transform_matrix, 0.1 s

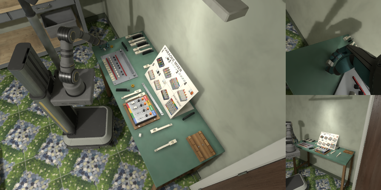R 239 418 16, 0 0 -100, 78 63 0, 25, tips 13 21 104, 20 58 106, 5 59 106. Base. Camera 497 -791 1247, 3 51 -86, 100 -5 1
matrix: -0.628 0.778 -0.001 0.239 0.778 0.628 0.000 0.418 0.001 -0.001 -1.000 0.016; gripper: 0.025; thumb: 0.013 0.021 0.104; index: 0.020 0.058 0.106; middle: 0.005 0.059 0.106
base: 0.000 0.000 0.000

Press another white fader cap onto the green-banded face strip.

matrix: -0.628 0.778 -0.001 0.239 0.778 0.628 0.000 0.418 0.000 -0.001 -1.000 0.015; gripper: 0.026; thumb: 0.013 0.020 0.104; index: 0.020 0.059 0.106
